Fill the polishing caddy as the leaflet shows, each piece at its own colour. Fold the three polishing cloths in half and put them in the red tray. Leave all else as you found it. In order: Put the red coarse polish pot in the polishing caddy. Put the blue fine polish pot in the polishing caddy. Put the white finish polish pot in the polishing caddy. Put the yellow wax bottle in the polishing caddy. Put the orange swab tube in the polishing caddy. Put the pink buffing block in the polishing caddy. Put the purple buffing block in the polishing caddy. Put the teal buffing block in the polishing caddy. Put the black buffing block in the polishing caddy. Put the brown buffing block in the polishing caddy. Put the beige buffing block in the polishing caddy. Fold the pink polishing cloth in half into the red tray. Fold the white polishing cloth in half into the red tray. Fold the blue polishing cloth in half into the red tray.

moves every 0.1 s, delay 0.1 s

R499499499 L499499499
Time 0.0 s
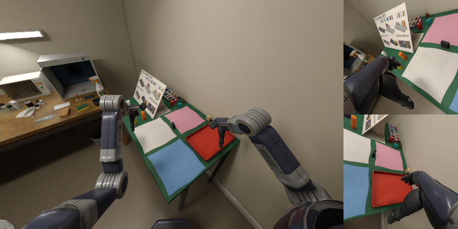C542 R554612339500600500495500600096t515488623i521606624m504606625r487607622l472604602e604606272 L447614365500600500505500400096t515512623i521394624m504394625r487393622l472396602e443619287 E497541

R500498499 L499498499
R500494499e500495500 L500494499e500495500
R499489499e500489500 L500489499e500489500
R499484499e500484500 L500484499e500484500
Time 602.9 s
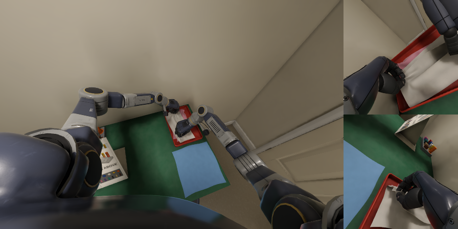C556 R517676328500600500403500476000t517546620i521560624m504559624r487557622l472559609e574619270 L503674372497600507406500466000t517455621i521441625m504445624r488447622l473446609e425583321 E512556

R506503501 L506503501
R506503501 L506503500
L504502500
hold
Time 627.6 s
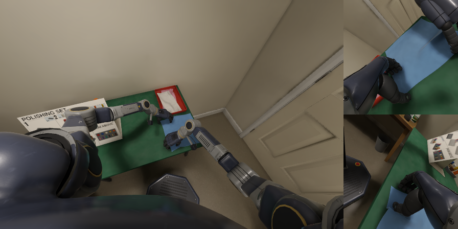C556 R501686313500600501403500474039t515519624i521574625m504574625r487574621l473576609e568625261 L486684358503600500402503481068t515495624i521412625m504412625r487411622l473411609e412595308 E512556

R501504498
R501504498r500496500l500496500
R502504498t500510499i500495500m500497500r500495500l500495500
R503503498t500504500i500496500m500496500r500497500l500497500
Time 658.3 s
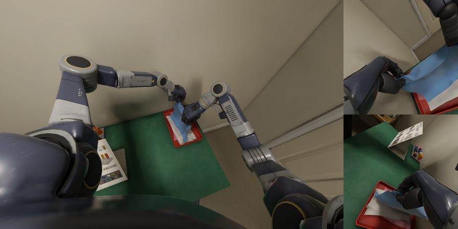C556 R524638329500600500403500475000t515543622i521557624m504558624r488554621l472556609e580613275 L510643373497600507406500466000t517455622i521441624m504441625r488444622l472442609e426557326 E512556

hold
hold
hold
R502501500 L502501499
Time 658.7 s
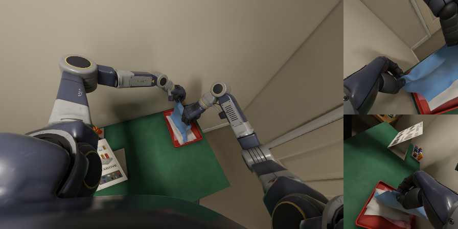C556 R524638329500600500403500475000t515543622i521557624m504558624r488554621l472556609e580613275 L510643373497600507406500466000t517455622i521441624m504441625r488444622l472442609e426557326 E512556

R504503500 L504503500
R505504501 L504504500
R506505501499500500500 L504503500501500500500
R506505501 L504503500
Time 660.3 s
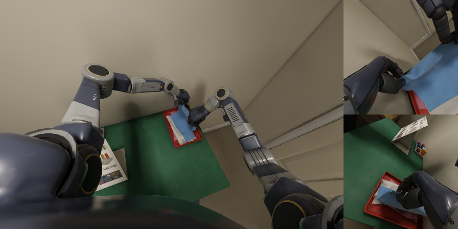C556 R534651333500600499403500475000t515543622i521557624m504558624r488554621l472556609e581614273 L517655376496600509406500466000t517455622i521441624m504441625r488444622l472442609e436567328 E512556

R505513501 L503511500
R504513501 L503511500
R503513501 L502511500
R502513500 L501511500
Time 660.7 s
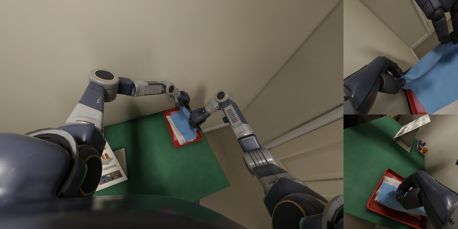C556 R536656334500600499403500475000t515543622i521557624m504558624r488554621l472556609e581614272 L518660377496600509406500466000t517455622i521441624m504441625r488444622l472442609e438570328 E512556

R501514499 L500511499
R500514498 L499511498
R499513498 L499511497
R498512497e500500500 L498510498
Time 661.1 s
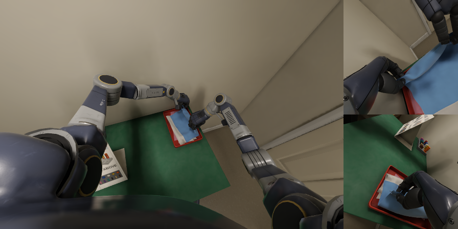C556 R537663334500600499403500475000t515543622i521557624m504558624r488554621l472556609e580615271 L518665377496600509406500466000t517455622i521441624m504441625r488444622l472442609e439574327 E512556

R498512497 L498509498
R497511497 L497509497
R495510497 L496508497
R494508496 L495507497
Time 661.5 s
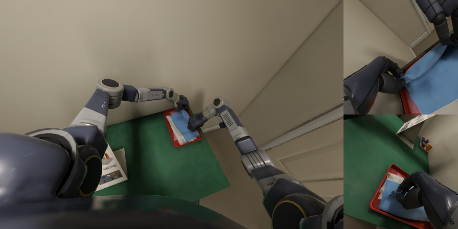C556 R535669333500600499403500475000t515543622i521557624m504558624r488554621l472556609e579616270 L517670376496600509406500466000t517455622i521441624m504441625r488444622l472442609e439579326 E512556

R493507495 L495506496
R493506496 L495506496
R493506496 L495505496
R494505496 L495504497
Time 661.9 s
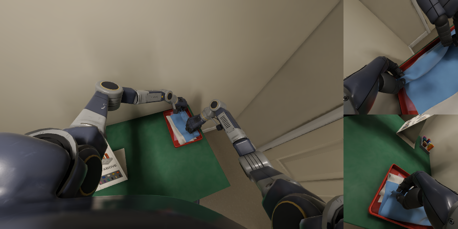C556 R532672332500600499403500475000t515543622i521557624m504558624r488554621l472556609e578618269 L515673375496600509406500466000t517455622i521441624m504441625r488444622l472442609e438581325 E512556

R494504496 L496504496
R494504496 L496503496
R494504496 L496502496
R494503496 L495502496
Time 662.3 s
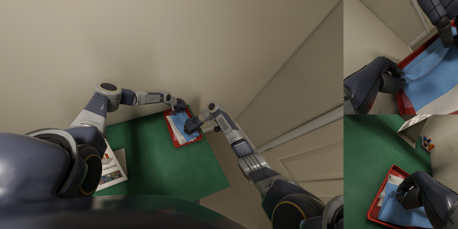C556 R530674331500600499403500475000t515543622i521557624m504558624r488554621l472556609e577618269 L513675374496600509406500466000t517455622i521441624m504441625r488444622l472442609e437581325 E512556

R495502496 L495502496
R497501497
hold
hold
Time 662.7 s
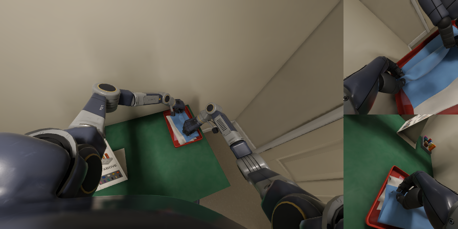C556 R528675330500600499403500475000t515543622i521557624m504558624r488554621l472556609e576619268 L512675373497600509406500466000t517455622i521441624m504441625r488444622l472442609e436582324 E512556

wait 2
R500500498 L499500497
R500502497 L497501495
R500503497 L496502494499499499500
R500503496 L496502494
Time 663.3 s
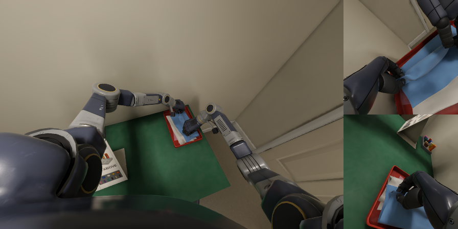C556 R528675329500600499403500475000t515543622i521557624m504558624r488554621l472556609e576619267 L511676372497600509406500466000t517455622i521441624m504441625r488444622l472442609e434582324 E512556

R500503496 L497501494
R500502497501501500500 L498501494
R500501498
L499500498
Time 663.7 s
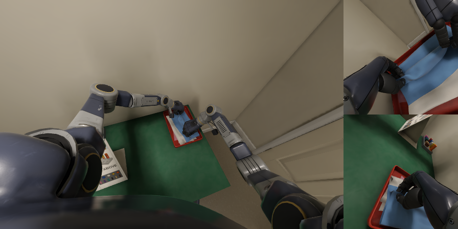C556 R528677329500600500403500476000t515543622i521557624m504558624r488554621l472556609e576620266 L510677370497600508406500465000t517455622i521441624m504441625r488444622l472442609e433582324 E512556

hold
hold
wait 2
R500497498 L499496498
R499495498500499501500 L498494498
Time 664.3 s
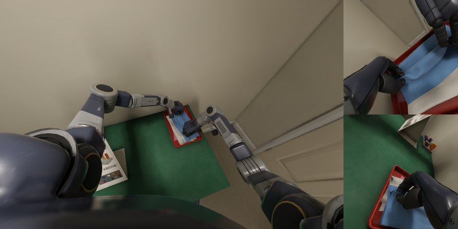C556 R528677329500600500403500476000t515543622i521557624m504558624r488554621l472556609e576620266 L510677370497600508406500465000t517455622i521441624m504441625r488444622l472442609e433582324 E512556

R498494498 L497493498500501500500
R498494498 L496494498
R497495497 L494495497
R495497497 L493496496
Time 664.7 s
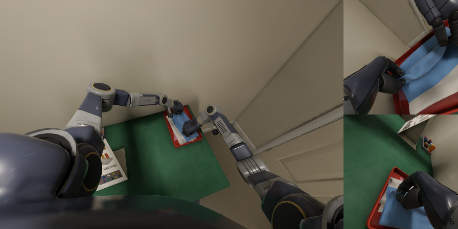C556 R528674328499600500403499475000t515543622i521557624m504558624r488554621l472556609e576620266 L508675370497600508406500466000t517455622i521441624m504441625r488444622l472442609e430580324 E512556

R493498497 L492497495
R492499496 L491498495
R492499496 L490499495
R493500496 L491500496e493502497
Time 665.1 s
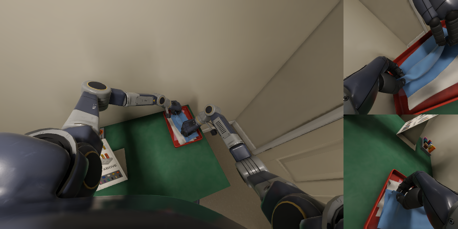C556 R525674327499600500403499475000t515543622i521557624m504558624r488554621l472556609e575621265 L505674368497600508406500466000t517455622i521441624m504441625r488444622l472442609e426578323 E512556

R494501497 L493501497e495504497
R495503498 L494502497e496506497
R496503498 L495502497e496505497
R497503498 L496502497e498504498
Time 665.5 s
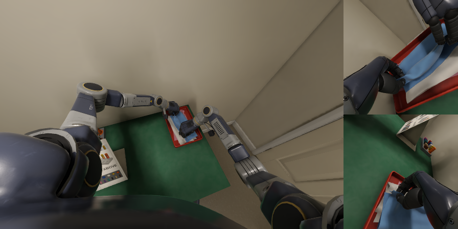C556 R522675326499600500403499475000t515543622i521557624m504558624r488554621l472556609e574621265 L501675367497600508406500466000t517455622i521441624m504441625r488444622l472442609e424579322 E512556

Le500503499
hold
L500500498
hold
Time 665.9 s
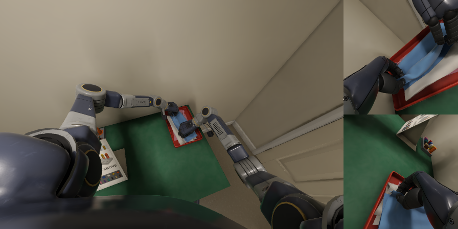C556 R521676326499600500403499475000t515543622i521557624m504558624r488554621l472557609e574621265 L501676367497600508406500466000t517455622i521441624m504441625r488444622l472442609e424580321 E512556

hold
hold
R501501499 L501501499501500501500
R502503499 L502502500
